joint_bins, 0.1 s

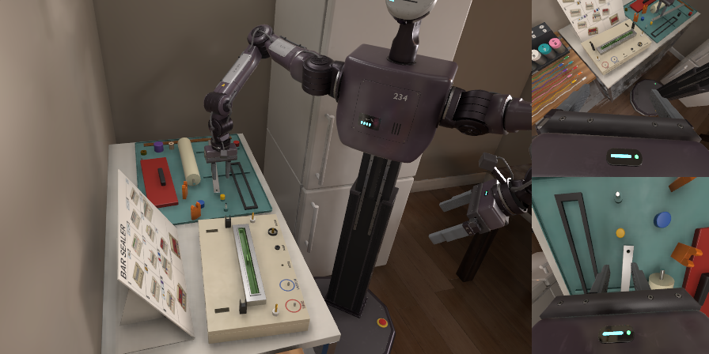R joints 79 122 -114 116 -57 -9 36, 170 -515 957, 0 0 -100, 70 -71 0, 38. L joints 137 66 -125 102 -63 53 48, 468 217 1287, -2 -67 -74, -100 3 0, 110. Torso joints 877. Base. Camera 1234 160 1830, -75 -34 -57, -46 89 6

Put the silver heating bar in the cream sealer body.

128 129 124 121 133 131 129 88 128 128 128 128 128 128 128 255 128 128 128 128
